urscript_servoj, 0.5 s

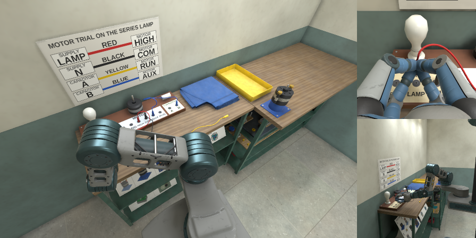R joints 12 -82 58 114 69 -22 -150, 642 259 93, 96 10 -28, -12 -72 -68, 2, tips 0 -9 155, 8 0 155, 0 12 157, -14 0 157. Torso joints 579. Base. Camera 11 129 749, 60 -29 -74, -44 -90 0
servoj([0.2069, -1.4331, 1.0188, 1.9938, 1.2098, -0.3907, -2.6215])
rq_move(251)
set_thumb([0.000, -0.009, 0.155])
set_index([0.008, 0.000, 0.155])
set_middle([0.000, 0.012, 0.157])
set_ring([-0.014, 0.000, 0.157])
set_torso([0.579])
set_base([0.000, 0.000, 0.0000])

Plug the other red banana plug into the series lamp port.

servoj([0.1959, -1.4333, 1.0706, 1.9804, 1.2074, -0.3882, -2.5905])
rq_move(255)
set_thumb([0.000, -0.002, 0.151])
set_index([-0.006, 0.000, 0.146])
set_middle([0.000, -0.006, 0.146])
set_ring([0.004, 0.000, 0.147])
set_base([0.000, 0.000, -0.0001])
